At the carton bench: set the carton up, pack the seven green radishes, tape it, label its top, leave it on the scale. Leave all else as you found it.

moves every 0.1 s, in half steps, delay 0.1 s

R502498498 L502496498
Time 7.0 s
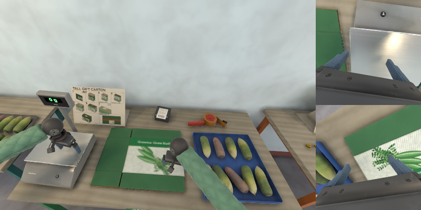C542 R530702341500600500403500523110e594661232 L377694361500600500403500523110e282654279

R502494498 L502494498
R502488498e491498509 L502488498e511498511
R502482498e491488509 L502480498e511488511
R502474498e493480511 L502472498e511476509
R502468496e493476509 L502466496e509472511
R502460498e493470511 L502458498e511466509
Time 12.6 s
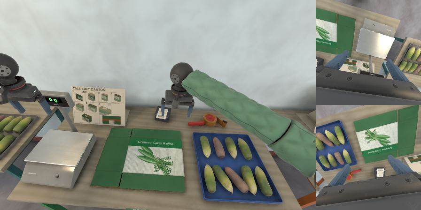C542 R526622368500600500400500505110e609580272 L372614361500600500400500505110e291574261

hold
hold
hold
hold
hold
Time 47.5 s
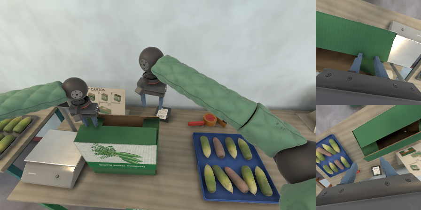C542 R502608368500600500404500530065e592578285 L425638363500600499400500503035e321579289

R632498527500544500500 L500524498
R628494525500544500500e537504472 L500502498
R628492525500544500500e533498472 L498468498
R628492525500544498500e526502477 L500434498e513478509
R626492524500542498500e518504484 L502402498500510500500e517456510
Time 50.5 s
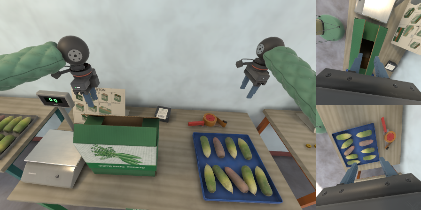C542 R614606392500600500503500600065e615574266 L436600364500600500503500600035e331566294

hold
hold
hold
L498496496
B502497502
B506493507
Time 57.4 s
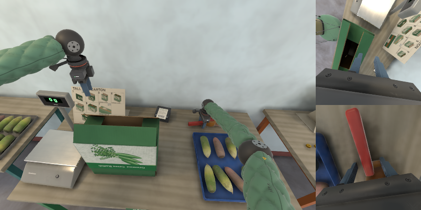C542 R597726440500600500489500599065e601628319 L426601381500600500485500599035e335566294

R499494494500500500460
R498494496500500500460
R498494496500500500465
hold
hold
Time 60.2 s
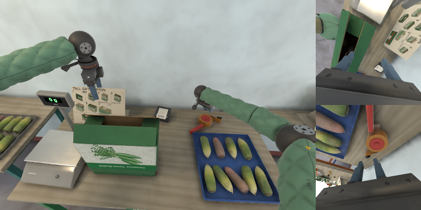C542 R599682436545588513440519577040e621599314 L435602383500600500486500599080e341566299

R482538482490518550500e484542504
R482530484491514543500e483534506
R484520488494510535500
R489516489495508527500
R491506493498506514500
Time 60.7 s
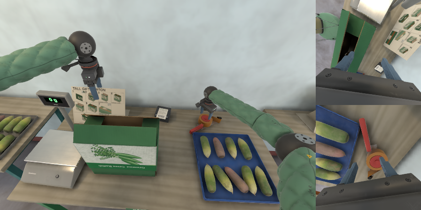C542 R595692432506600501447502585065e624607311 L435602383500600500486500599080e341566299

hold
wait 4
R498496496
hold
hold
R500500496
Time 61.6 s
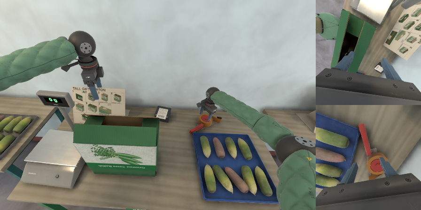C542 R594693432500600500449500586065e624608310 L435602383500600500486500599080e341566299

R498528496500498500500
R498560496
R496582496500498500500
R498590498500498498500
R498586496e440550525
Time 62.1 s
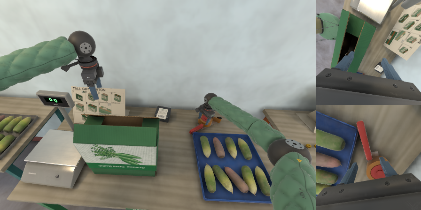C542 R594708431500600500448500585065e621614311 L435602383500600500486500599080e341566299

R498572496502498500500e444542525
R500554496
R498542496
R500522496
hold
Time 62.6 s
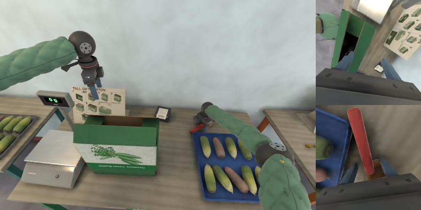C542 R593726431500600500447500585065e613624313 L435602383500600500486500599080e341566299

hold
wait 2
R500494498500500500460
R500494498500500500460
R498494498500500500460
R498496498500500500460
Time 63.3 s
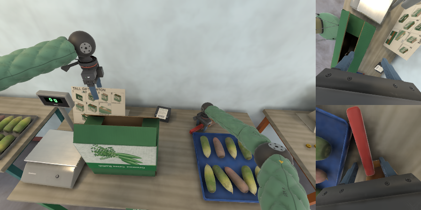C542 R594726431500600500447500585052e613624313 L435602383500600500486500599080e341566299

R498496496500500500470
hold
hold
hold
hold
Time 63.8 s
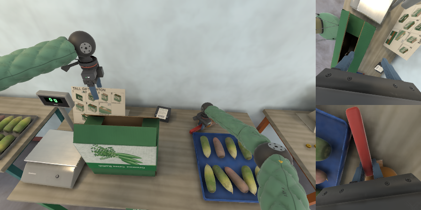C542 R593726431500600500447500585022e613624313 L435602383500600500486500599080e341566299

hold
R500466498 L502498498
R500436498 L506498499
R500404498502498498500 L510498497
R499388494503496494500e511456509 L509498495
R499374494505490489500e513444509 L510498497
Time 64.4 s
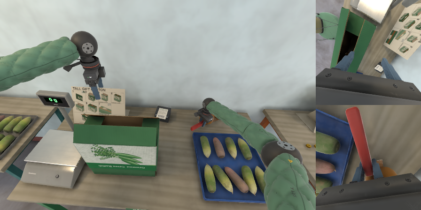C542 R594709431501600500446501584022e620616311 L437603383500600500486500599080e342566300

R501376490504484483500e509446509 L510498499
R503378488505476475500e510448503 L510500501
R502378486508466467500e512446501 L512502503
R502388484509460459500e510448499 L514500500
R502400482511456456500e506452503 L514498498500502500500
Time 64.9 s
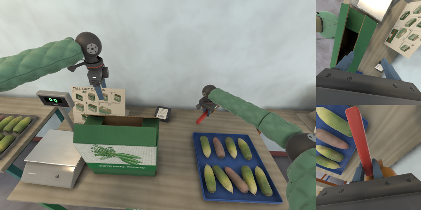C542 R594681428521597507430510570022e628602308 L441603384500600500486500599080e345566301

R502412482511454454500e508460497 L512498499
R502420482511454454500e507466495 L512498499
R500428482511456454500e506470497 L512498501
R500430482511456454500e507472495 L512500501
R500430482511454454500e511478491 L510500501
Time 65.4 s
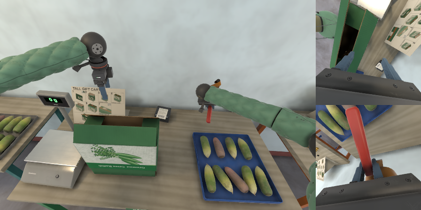C542 R595661424551580532416538539022e635588303 L445604385499600500487500599080e348566303

R496424484511454454500e514472484 L512494499
R496430482511454454500 L512500497
R494430483511456454500 L510500499
R494430483511456456500 L508498499
R490430483511456456500 L510500499
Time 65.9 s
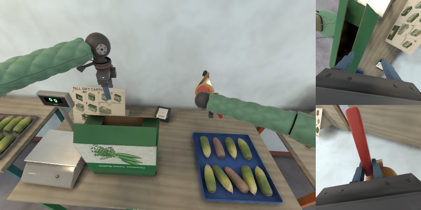C542 R594640420558548566433574506022e645580292 L448604385500600500487500599080e351566305

R492430481511456456500e526484467 L510500499
R490428481511454456500e530484460 L508498499
R488430481511454456500e531488456 L508498499
R488432479511456458500e527494457 L508500499
R486430482511456458500 L508498499
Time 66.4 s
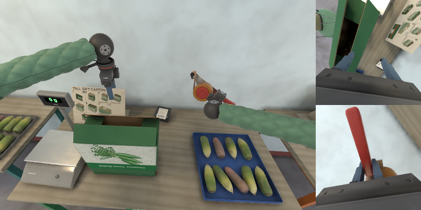C542 R592623415538520590470595492022e655576277 L451604386500600500487500599080e353567307

R486430480511454456500 L506498499
R488434479511456458500 L506496499
R488440479512458462500 L504498500500502500500
R488444481510462467500 L504498500
R488452481507468471500e513498470 L504498498
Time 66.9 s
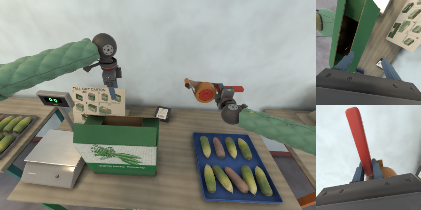C542 R588608410506503600509600496022e664577262 L453605386499600500488500599080e355567308

R490460485505474477500 L506500497
R491466489506480481500 L504500498
R495480493503490492500 L502500498
hold
R500492496500500502500
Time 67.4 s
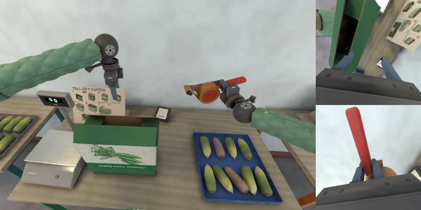C542 R586601408488500599526596503022e668578253 L455605387499600500488500599080e356567308

hold
R498494496
B498506497
B494518492
B490530487
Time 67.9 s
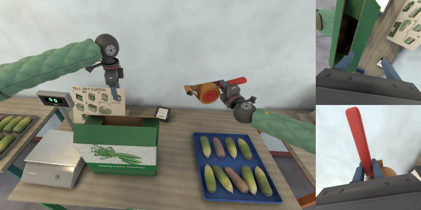C542 R587602406489500599526597502022e665578249 L455605386499600500489500599080e354567308

L487492491502500498500 B487541482
L487492489 B484550477
B483557474
B481561473
B481560474
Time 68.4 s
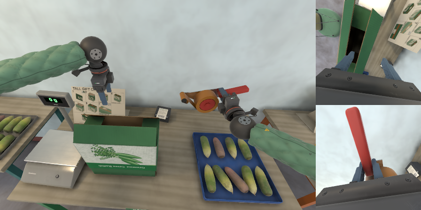C542 R578600385497500600527596501022e650577228 L445604376500600501496499600080e341567306

B481557476
B483551478
B485544481
B488533486
B492522490
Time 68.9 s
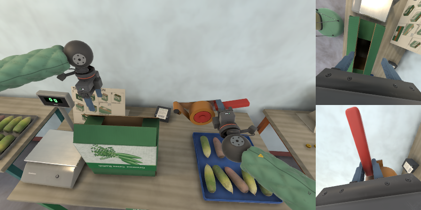C542 R569602366505500600526596498022e625578201 L436605368500600500505500600080e327567307

B497510495
hold
hold
hold
hold
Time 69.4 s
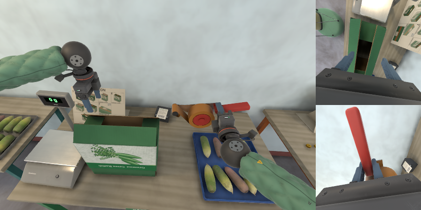C542 R569602364507500600526597498022e620578196 L436606367500600500506500600080e324567307

hold
hold
hold
R502498500
hold
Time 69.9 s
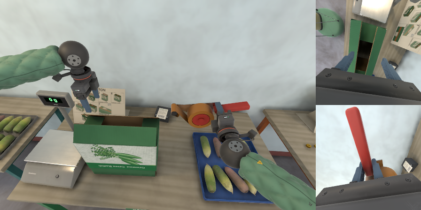C542 R568601363506500600526596498022e620578196 L435605366500600500506500600080e323567307

R498496498 L498498496
R495506494500500498500 L483508494
R495522494502500496500 L469520490
R495542494501500492500 L456532489500498500500
R496556496499498490500 L452538489
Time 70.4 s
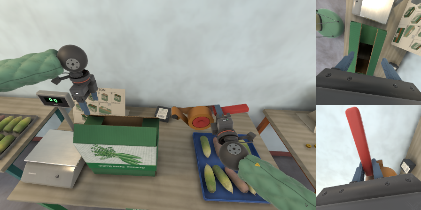C542 R568608363506500600530595498022e620579196 L430610365500600500506500600080e318570306

R500566496499498488500 L454548489500498500500
R502572496500498486500e494506535 L459554491e477532493
R500576496500498486500 L469556492e481530494
R498572496498500486500 L479554492e496532500
R489568495499500488500 L487554495e504532504
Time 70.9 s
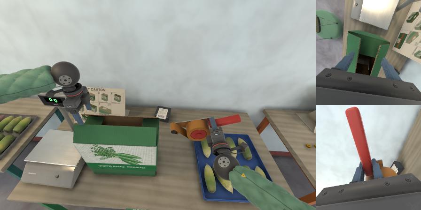C542 R569628362505500600543590498022e619581201 L421625363500600500505500600080e309577303

R481560496501498490500 L494550497500498498500
R468548498501498492500e489522546 L498544496e511522507
R458534499500500496500e487520548 L498544496e517528510
R456522499 L498542496
R456512499500500500500 L498542496
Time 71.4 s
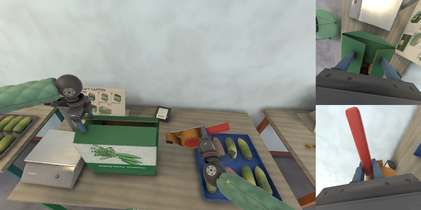C542 R561641362504500600549587498022e617585207 L420635363500600500504500600080e308581302

R464504500 L498536498
R468502500 L498532496
R472498499 L498530496
R474494499 L498528496
R482494500
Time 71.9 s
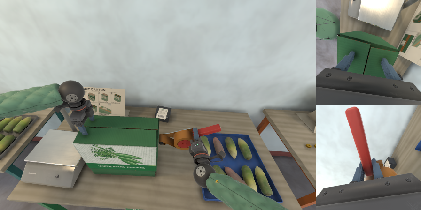C542 R553643362504500600550587498022e616587214 L420641363500600501504499600079e308585302

hold
L500514498
hold
hold
L500512496498500500460
R490490499 L500510496498500500460
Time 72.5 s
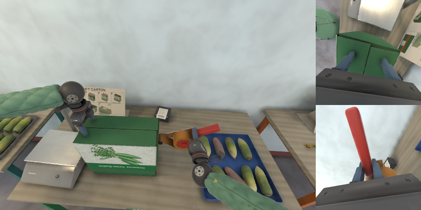C542 R552643363505500600551586497022e615587215 L420641363500600500504500600079e308586302

R490470499500498502500 L500512496500500500460
R488448497500498500500e500484504 L500514496
R490434497500498498500e498480500 L499512494500502500467
R490428497501498494500e500478498
R488426497501498492500
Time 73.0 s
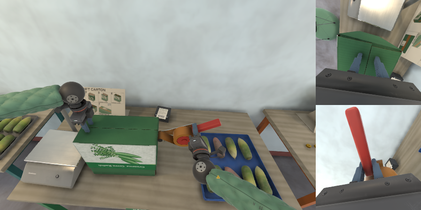C542 R551634363505501600554584497022e616584213 L420642363500600500504500600027e308586302

R482424500500500486500
R468414500501500470500
R452404500499498456500e487458528
R436406501498498448500e484450536
R422410503499498440500e479462549
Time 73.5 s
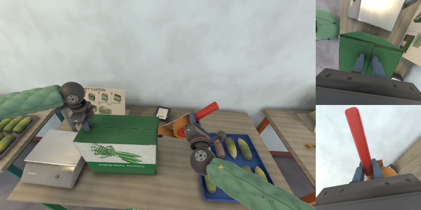C542 R543613363504500600577564496022e616576212 L420642363500600500504500600025e308586302

R414426502499500438500
R408434503499500440500
R403450501499500438500e461454577
R398458502499498436500e455462582
R396474502499498440500e448454587
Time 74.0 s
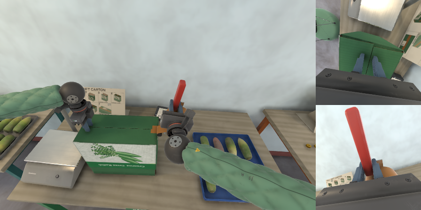C542 R520596364505500600600509495022e609563226 L420642363500600500504500600025e308586302

R398484502499500442500e440458591 L500510498500500500500
R404494503498500452500e444482587
R414504502498500462500
R418508501499498474500
R417508499498498484500
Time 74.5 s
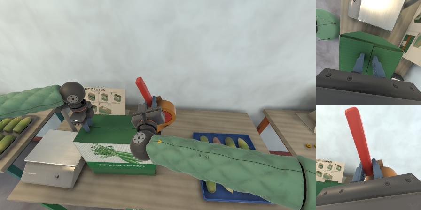C542 R493595365505499600590457495022e593552250 L420642363500600500504500600025e309586303

R424508501499498494500
R436506501e448494556 L500506500
R440506501 L495484509
R436504501 L491454523
R430504500 L490430555
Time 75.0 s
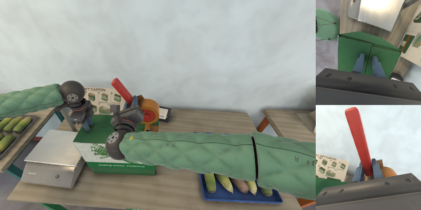C542 R476595366504500600588452496022e582548261 L419640364500600500504500600024e309586303

R423504499 L492420586e546462519
R417504499 L496408603e572454528
R413504500e423506563 L502396606e584454529
R407504501 L515392593e594458529
R407502501 L522392572e596450525
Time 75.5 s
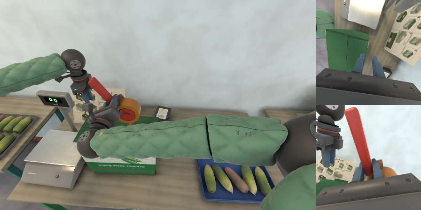C542 R454595367504500600588452496022e565546276 L419617390500600499504501600024e320575307

R407504499 L533406540
R407504499 L542424515
R405502501 L546456501
R408504503e411520549 L546482497
R406504503e411518545 L546498497
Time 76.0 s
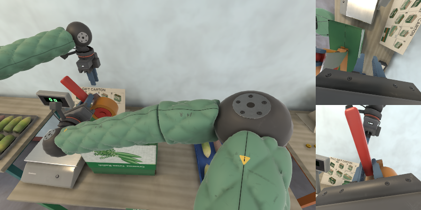C542 R427595368504500600588453496022e538546291 L431598397500600500504500600024e339563311

R405504501e410522541 L544498497
R398508502500500498500e398520538 L546498495
R388512503499500490500e385516535 L547502492
R373520503499500478500e363508532 L556526479
R365530501498500466500e350504525 L560554463
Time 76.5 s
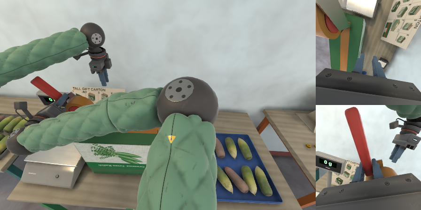C542 R398597369505499600581442496022e509545300 L444601396500600500504500600024e349564313

R365542501497500456500 L552580442
R371552503496500450500 L537594423e488558503
R390560503498498448500 L521602407e472558501
R413564500498498446500 L512598398
R441570499498500446500e410546502 L507586403
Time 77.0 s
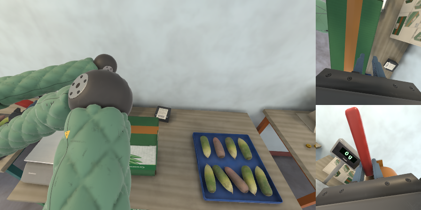C542 R366613371504500600545411498022e470544301 L452627376500600501504499600024e342576313

R462576498498500448500e448586516 L506576413
R480582500499500454500e470598520 L503562439
R494576501497500460500e469570510 L502550468
R506566501498500462500e474550505 L500532486
R512558497498500464500e493558509 L501520492
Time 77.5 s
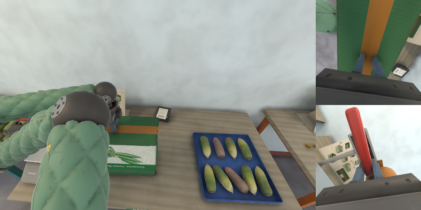C542 R360632371504500600508400500022e461558303 L453642362500600500504500600024e337584312

R509550495499500472500e495558509
R508552499499500478500 L500512498
R510556501500500486500
R510558501499500492500e495568507
R512556501500502500500e515588510
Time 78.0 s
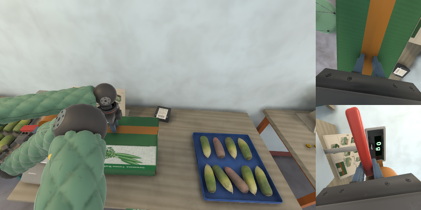C542 R360649371504500600487401500022e458572304 L453642361501600500504500600024e337585312

R512554501e511580507
R512538501500500504500
R510518499500500504500
R510506499
hold
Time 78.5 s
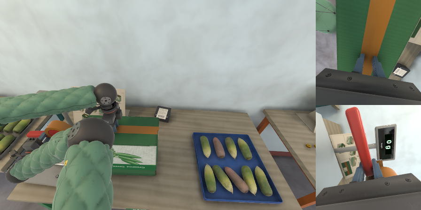C542 R360659371504500600490401501022e459582305 L453642362501600500504500600024e337585312

hold
hold
R484488502
R452480504
R417468499
R405456499500500502500e444540484 L498506498
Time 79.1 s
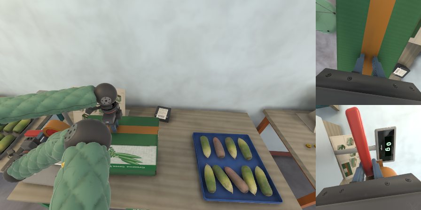C542 R354657371505500600490400501022e451584303 L453642362500600500504500600024e337585312

R429424498501500512500e481528494 L496472500
R474396499503500524500e513490507 L495430509e506478501
R514372498504498532500 L491392525e508452501
R536370494502498534500 L485376544e512446501
R543380493502500532500e553452510 L473392562e516458500
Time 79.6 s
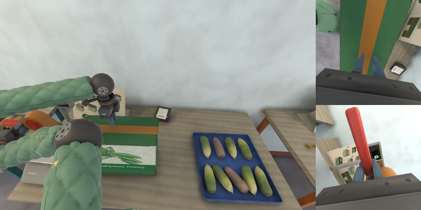C542 R343633372504500600510400500022e458578305 L450626367500600500504500600024e337575312

R544382497504500532500e551450506 L465396577e522462501
R552384500504500532500 L459400583e530462503
R566398498501500530500 L463410579e536466502
R588414496501500526500 L470418570e543466503
R606432494502500520500 L478428557
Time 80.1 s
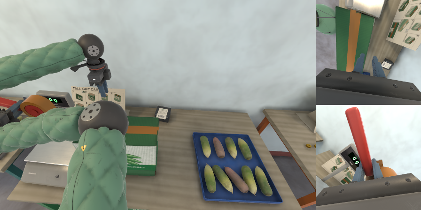C542 R358605371504501600540408499022e479565306 L440600388500600499504501600024e342562311

R618456492504500514500 L483440542
R622474492501502510500 L486454532
R622484494501502508500 L490472517
R620488494501500506500e619520486
R622490494501500506500e624524480
